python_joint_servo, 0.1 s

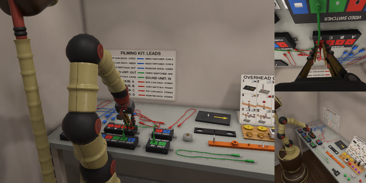R joints -12 -21 32 121 -7 18 11, 501 93 890, 50 7 -86, -13 99 1, 21. Torso joints 20. Base. Camera -564 -446 1489, 86 40 -33, 41 -91 -4
arm.servo_j([-0.216, -0.370, 0.550, 2.114, -0.122, 0.316, 0.192])
arm.gripper.move(0.021)
torso.move(0.020)
base.move(0.000, 0.000, 0.000)

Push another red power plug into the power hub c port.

arm.servo_j([-0.216, -0.384, 0.513, 2.122, -0.079, 0.423, 0.152])
